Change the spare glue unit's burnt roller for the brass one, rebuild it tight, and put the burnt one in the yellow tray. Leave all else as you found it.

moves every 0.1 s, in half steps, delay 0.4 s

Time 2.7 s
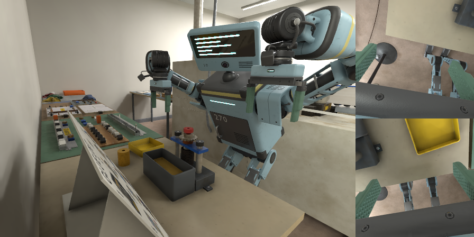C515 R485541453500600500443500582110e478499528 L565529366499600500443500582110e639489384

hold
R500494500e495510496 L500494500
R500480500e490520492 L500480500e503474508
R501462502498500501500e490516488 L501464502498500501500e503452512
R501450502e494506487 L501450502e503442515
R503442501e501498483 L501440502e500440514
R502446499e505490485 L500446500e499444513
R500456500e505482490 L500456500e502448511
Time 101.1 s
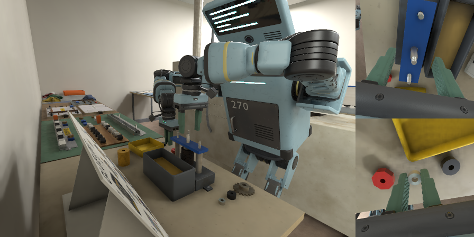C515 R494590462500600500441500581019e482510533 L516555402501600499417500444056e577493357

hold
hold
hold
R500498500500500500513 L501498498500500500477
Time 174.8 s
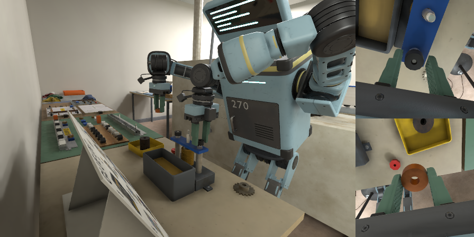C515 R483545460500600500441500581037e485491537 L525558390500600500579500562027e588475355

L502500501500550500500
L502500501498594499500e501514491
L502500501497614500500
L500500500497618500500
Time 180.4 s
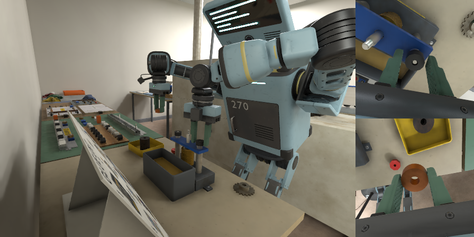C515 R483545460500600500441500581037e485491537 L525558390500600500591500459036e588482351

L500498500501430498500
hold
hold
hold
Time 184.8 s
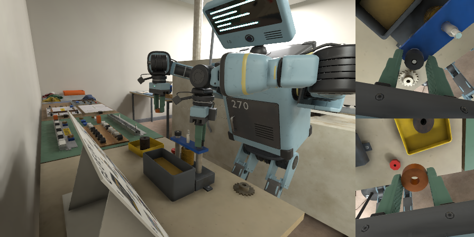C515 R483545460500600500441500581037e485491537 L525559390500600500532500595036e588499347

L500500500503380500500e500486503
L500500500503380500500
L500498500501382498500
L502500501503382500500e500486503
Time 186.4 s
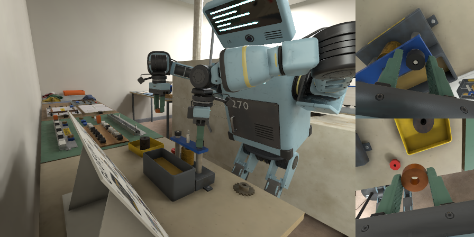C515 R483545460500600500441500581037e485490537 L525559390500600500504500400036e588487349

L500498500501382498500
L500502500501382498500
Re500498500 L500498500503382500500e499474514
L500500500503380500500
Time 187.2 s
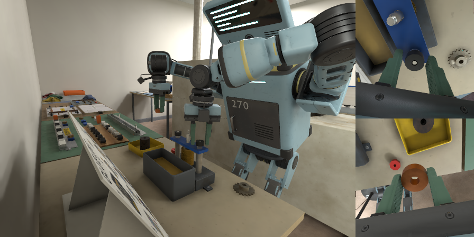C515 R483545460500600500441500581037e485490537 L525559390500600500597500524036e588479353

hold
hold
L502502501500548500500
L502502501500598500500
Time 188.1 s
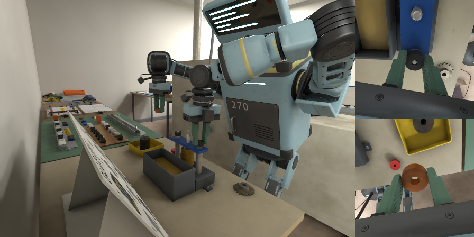C515 R483545460500600500441500581037e485490537 L525558390500600500600500510025e588481352

L500502500498620503500
L500502500498620503500e502512494
L499502502498618503500
L499502502498618503500
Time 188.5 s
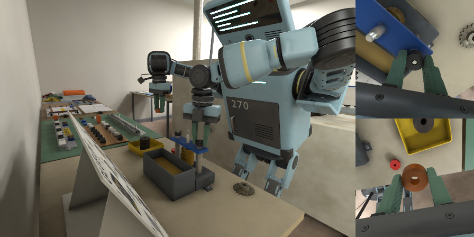C515 R483545460500600500441500581037e485490537 L525558390501600500578499437025e588485350

L499502502499618502500
L499502502499618502500
L499502502498620503500e501512496
L499502502498620503500
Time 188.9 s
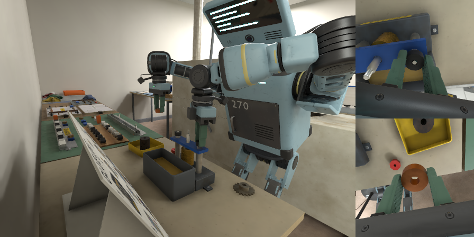C515 R483545460500600500441500581037e485490537 L525559390501600500501500400025e588488349

L500502503498616503500
L500502503498596503500
L500502503498578503500
L500500503499568502500
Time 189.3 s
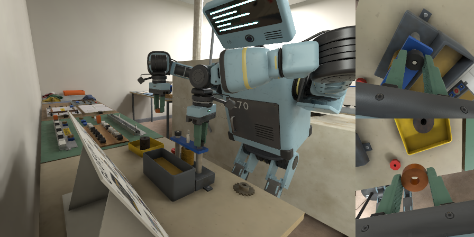C515 R483545460500600500441500581037e485491537 L525559389501600500423501436025e588492348

L500500503499566502500e500500500
L500500503498566503500
L500500503498568503500
L502500504499568502500
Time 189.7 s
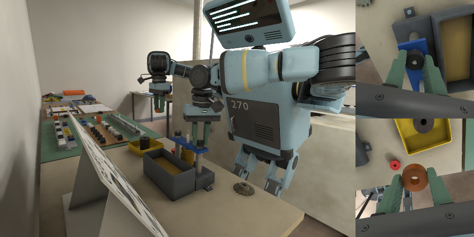C515 R483545460500600500441500581037e485491537 L525559389501600501400501504025e588495347

L502500504499566502500
L500500500500490500500
hold
hold
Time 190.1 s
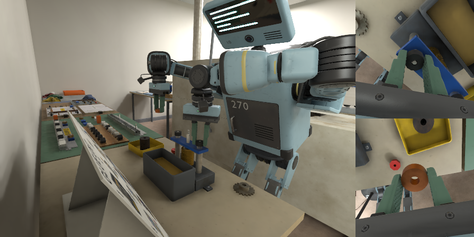C515 R483545460500600500441500581037e485491537 L525559389501600500411501545025e588495347

hold
hold
L500500500500496500514
hold
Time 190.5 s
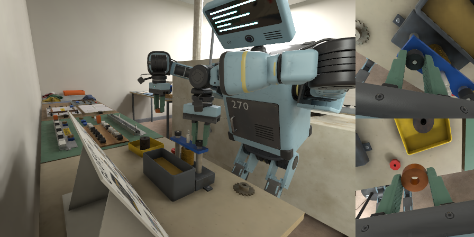C515 R483545460500600500441500581037e485491537 L525559390501600500412501547025e588496347

hold
hold
R502500497 L500496500
R512500477 L500480500502500501500
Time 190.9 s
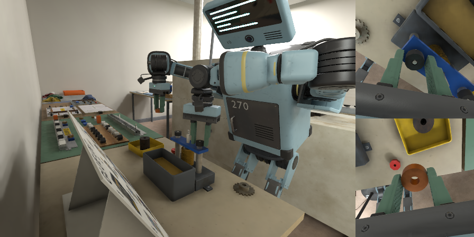C515 R483545460500600500441500581037e485491537 L525559389501600499411501546039e588496347

R525498452 L507462497502502501505
R542498422 L540462489502514501500
R556498399e494478396 L574476480499526502500e564484463
R563496390e500476384 L599512473500532500500e580500454
R563496390e509480383 L604546472500534500500
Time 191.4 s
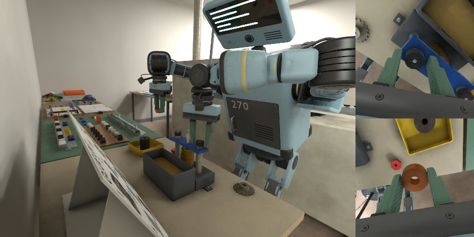C515 R485545457500600500441500581037e484490532 L525556390500600500411500546039e589494347

R560500390e516490383 L598576474498536499500
R559500392e523494383 L584590479498534499500
R556502395 L569600483500528500500
R553502403 L552598486500520500500e539544487
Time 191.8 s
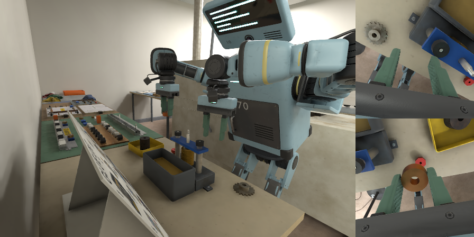C515 R496544435500600500441500581037e484485507 L541554385500600500422500562044e605495338

R540510428 L535582493
R524506453 L518552496
R510506480 L507528500500500500500
hold
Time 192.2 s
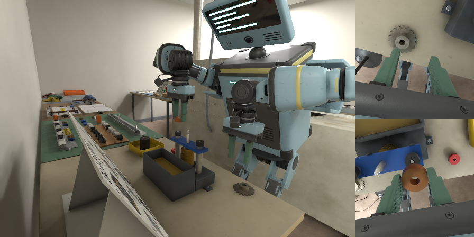C515 R510545410500600500441500581037e490485483 L559577381500600500439500579044e617506332

R500500500 L500500500
hold
L498502499
R500506500 L498512496
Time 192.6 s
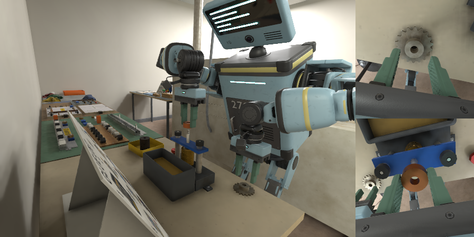C515 R514546403500600500441500581037e493486477 L562584380500600500440500580044e618509332

R500512500 L499524494500502500500
R500516500 L500532497
R500518500 L498532499
R500534500 L500520500
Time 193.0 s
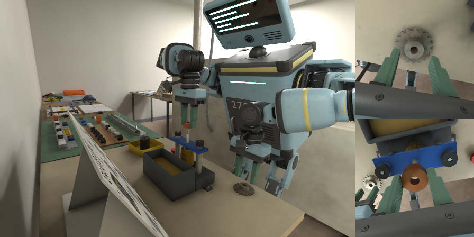C515 R514547403500600500441500581037e493486477 L562586380500600500440500580044e618510332

R500548500
R500550500e497522493 L500500500
R500542500e499516494
R500524500e498510499
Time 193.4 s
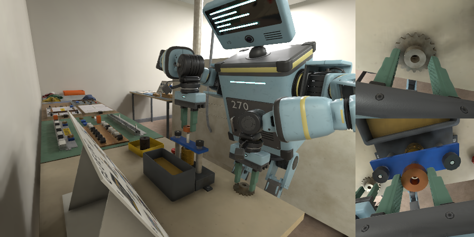C515 R514553403500600500441500581037e492489476 L562591379500600500441500581044e618513332

Re499502502
hold
hold
R500500500501500498513 L500500500500500500480
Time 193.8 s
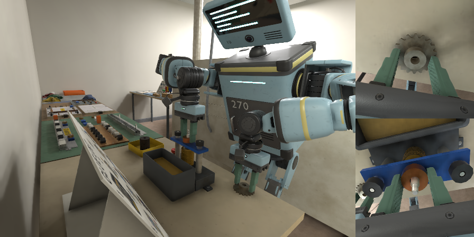C515 R514560403500600500441500581037e492493476 L562591379500600500441500580044e618513332

hold
hold
hold
R500496500
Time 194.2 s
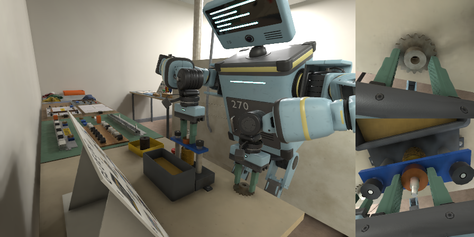C515 R514560403500600500441500581042e492493476 L562591379500600500441500580036e618513332

R500482500
R500462500 L500496500500500500490
R500440500 L495474504
R500428507500500500495 L485446507
R490446545e488466543 L473416513
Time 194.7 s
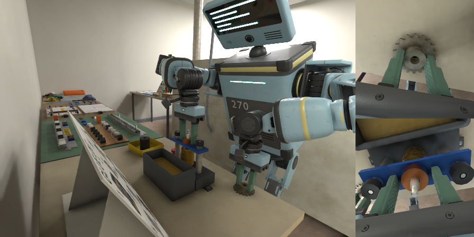C515 R514560403500600500441500581050e492492476 L562591379500600500441500580031e618513332

R480478582e471478578 L463396520e466444513
R472514603e462500596 L453390528e457438518
R473536609e463514602 L442392529e447444526
R475558606e468528598 L434406533e438452531
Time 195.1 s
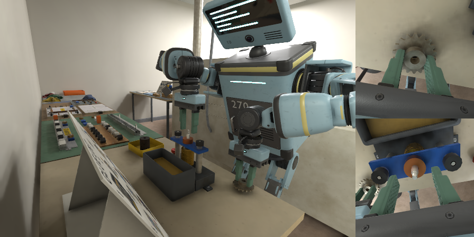C515 R513547404500600500441500581045e491486480 L560583380500600500441500580031e616508332

R476570598e475534593 L426414538e428454542
R477578590 L415426542e423460548
R480588582 L407442546e417472556
R485594565 L403460548e414484564
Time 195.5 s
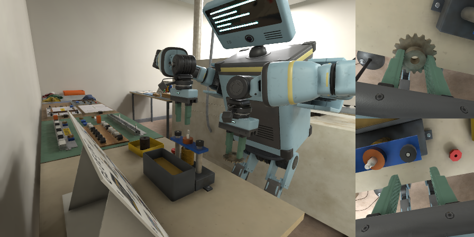C515 R508551427500600500441500581045e484488502 L549561386500600500441500580031e605496337

R488594548 L407476546e420490566
R493576527 L427492536
R498552513 L452502522
R500522503499500502500 L477502508
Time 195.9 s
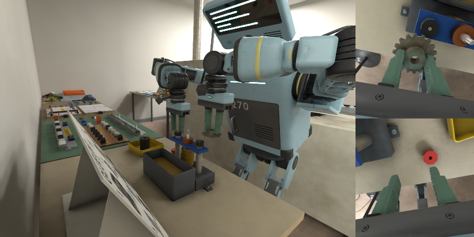C515 R503572447500600500441500581045e481497518 L527545397501600500441500580031e588489349

hold
R501500498
hold
R500502500500502500500
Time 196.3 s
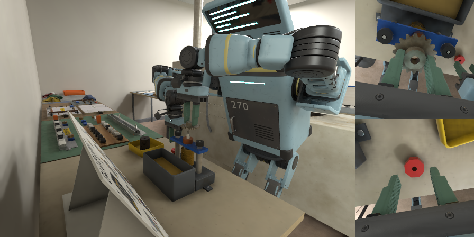C515 R502584451500600500441500581045e480504520 L515545402500600500441500580031e578489358

R500516500500518500500 L500506500
R500532500500530500500 L502514501500502500500
R500540500500522500500 L502516501
R498538499500508500500 L500516500
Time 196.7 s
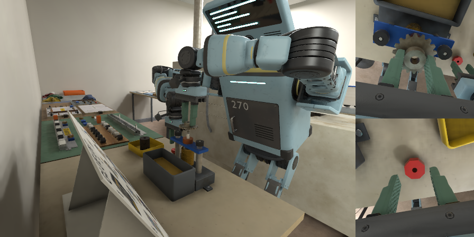C515 R502584451500600500442500581045e480504520 L516545402500600500441500580031e578489357

R501524498 L500524500
L500532500
L500532500
L500524500
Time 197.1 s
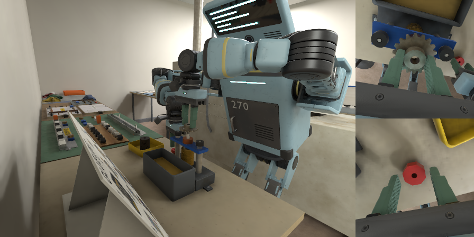C515 R502590451500600500454500589045e480508518 L516548402500600500441500581031e578491357

L500512500
L500504500
hold
hold
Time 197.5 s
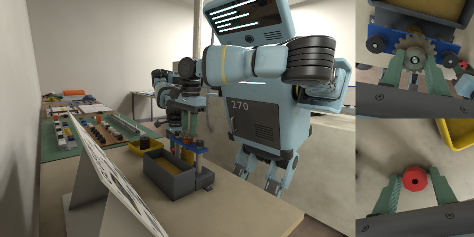C515 R502592450500600500454500589045e480509518 L516554402500600500441500581031e578495357

R500502500500500500477 L500500500500500500513
hold
R500500500
hold
hold
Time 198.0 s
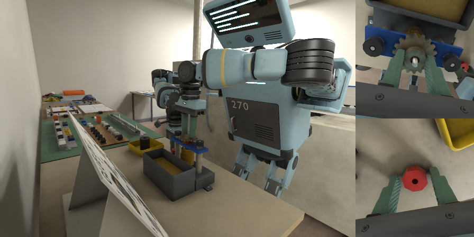C515 R502592450500600500454500589045e480509518 L516555402500600500441500581031e577495356

hold
R500490497500498500500 L500486500
R502472494500494500500e501478496 L500458500
R503448485500466500500 L516448485500500500536
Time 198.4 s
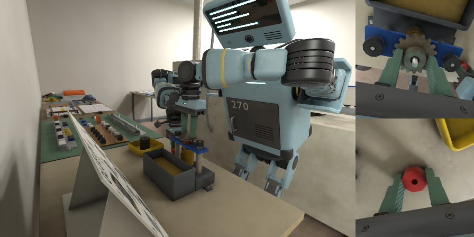C515 R502592450500600500454500589032e480509518 L516555402500600500441500581044e577495356

R506424475500422500500 L544462456
R509412464500394500500 L566478429e572486441
R511408454502384501500 L577484418e587486437
R513412448502382501500 L582488414
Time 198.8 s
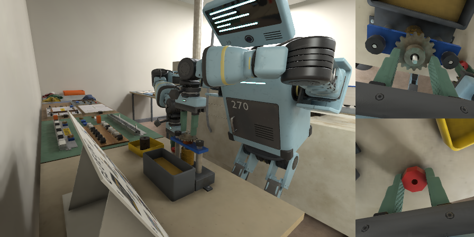C515 R503587449500600500445500583032e480505517 L517548401500600500441500581058e579491356

R515418442500382500500e510462448 L582492414
R515428435500384500500e512466442 L579496414498500499500
R516434427500386500500e515478432 L578498416
R518442421500386500500e516488430 L576500419
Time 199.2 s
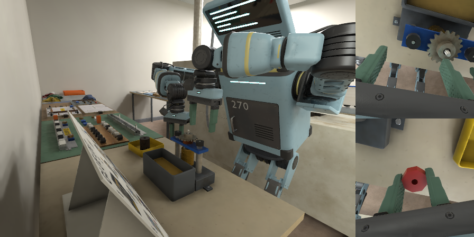C515 R505567439500600500401500515032e481496510 L533544385500600500441500581080e597489343

R520450418498386499500e522490422 L572502424
R520460418498388499500e525496422 L563506434
R518470421499388502500e527500426 L544506453
R516482430499386502500e525508434 L526504472
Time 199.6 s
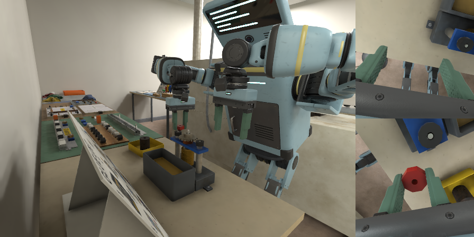C515 R508554426500600500417500444032e484490496 L548544369500600500441500581080e619492334

R512496449498384499500e518518451 L512504487
R506502467498398499500e511514471
R501502486497442500500
R501502498499480502500
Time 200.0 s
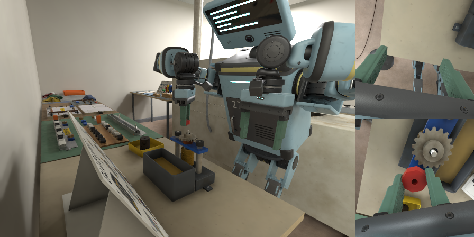C515 R512546409500600501487500401032e490490480 L560545357500600500441500581080e633495331

hold
R500500500500500500500
R498502499
R500508500
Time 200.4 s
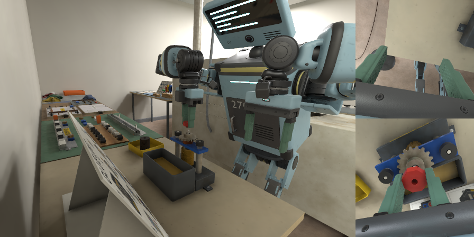C515 R513546403500600500544500410032e491492477 L560545356500600500441500581080e633495331

R500514500
R500516500
R500516500
R500516500
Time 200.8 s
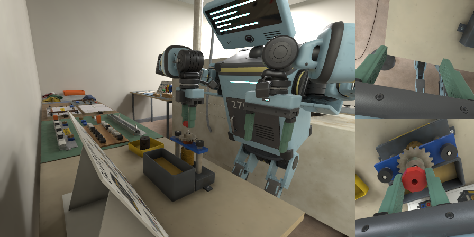C515 R513546403500600500544500410032e491493477 L560545356500600500441500581080e633495331

R500518500
hold
hold
R497504500500546500500
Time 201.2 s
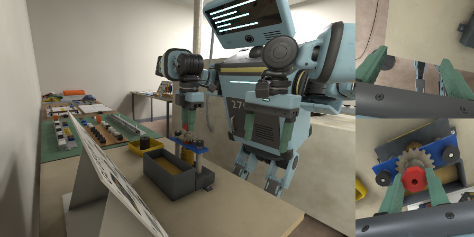C515 R513549403500600500544500410032e491495476 L560545356500600500441500581080e633495331

R497504500500592500500e502490501
R497504500500610500500
R499504502500610500500
R499504502500612500500e503486500
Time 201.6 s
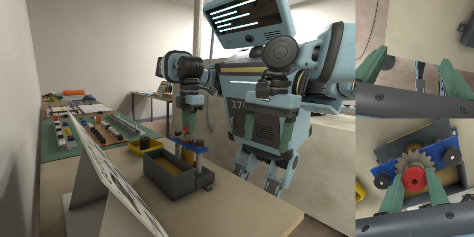C515 R513551403500600500541500409032e491495476 L560545356500600500441500581080e633495331

R499504502501612498500
R499504502500612500500
R499504502500612500500e504482501
R500504500501612498500
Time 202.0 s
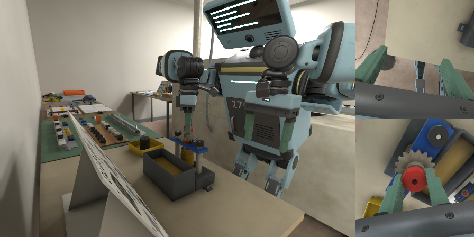C515 R513551403500600500454500411032e491492477 L560545356500600500441500581080e633495331

R500504500501610498500
R500504500501610498500e507482497
R500504500501612498500
R500504500501612498500
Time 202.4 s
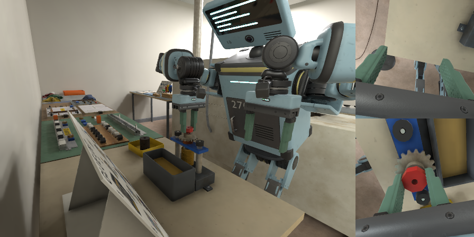C515 R514551403500600500407500464032e492489477 L560545356500600500441500581080e633495331

R500504500501612498500e507484497
R500504500501612498500
R500504500501612498500
R500504500501612498500e507482497
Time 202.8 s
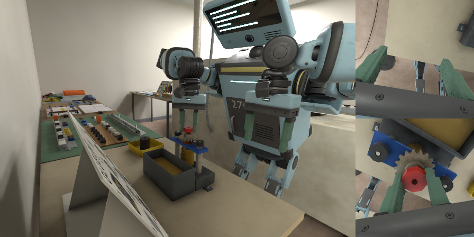C515 R514551403500600500410500543032e493486476 L561545356500600500441500581080e633495331

R498504499501612498500
R498504499500612500500e512478497
R498504499500610500500
R498504499500610500500e514478495
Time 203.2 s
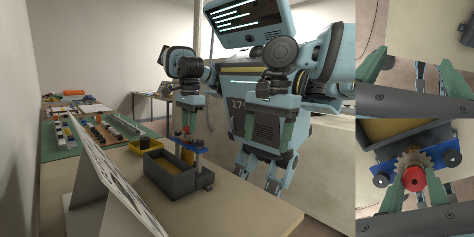C515 R514551403500600500470500595032e495481476 L561545356500600500441500581080e633495331

R498506499500604500510
R498504499500566500500
R498504499500524500500
hold
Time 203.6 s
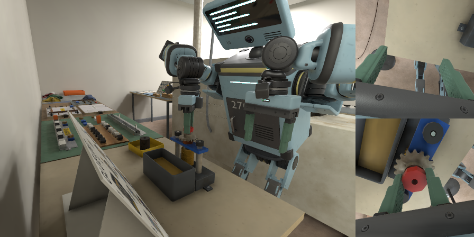C515 R514551403500600500558500581032e498477475 L561545356500600500441500581080e633495331

R500500500500492500500
R500500500500452500500e496506502
R500500500500410500500 L500500500
R500498500500390500500e488520503
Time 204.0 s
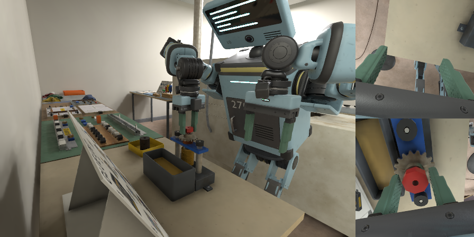C515 R513552403500600500579500561042e499475475 L560545356500600500441500581080e633495331

R500500500500388500500
R502500501498386499500
R500502503501386498500e488522503
R499500502500386500500
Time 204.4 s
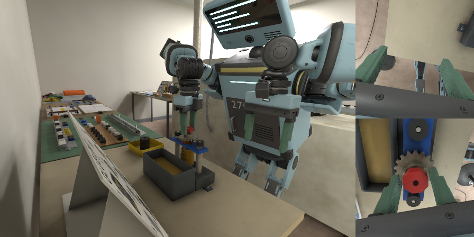C515 R513552403500600500536500593042e497478475 L560545356500600500441500581080e633495331

R501500498500386500500e493520500
R500500500500386500500
R500500500500388500500e496514499
R500502500500388500500
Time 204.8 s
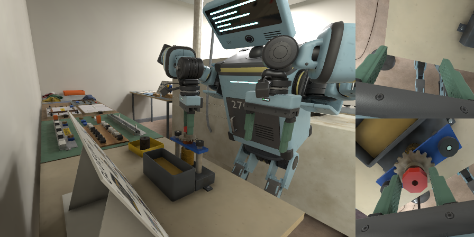C515 R513552403500600500463500593042e494483476 L560545356500600500441500581080e633495331

R498498499500386500500
R500500500500386500500e493518503
R500500500498386499500
R500500500500386500500e496512502
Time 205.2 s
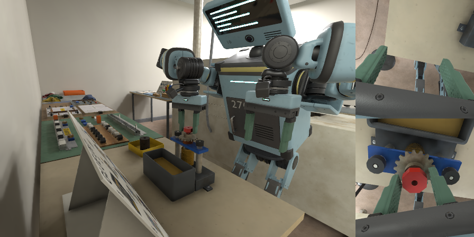C515 R514551403500600500403500524042e493487476 L560545356500600500441500581080e633494331

R500500500500388500500
R501500498500388500500
R500502500500386500500e497512500
R500500500500386500500
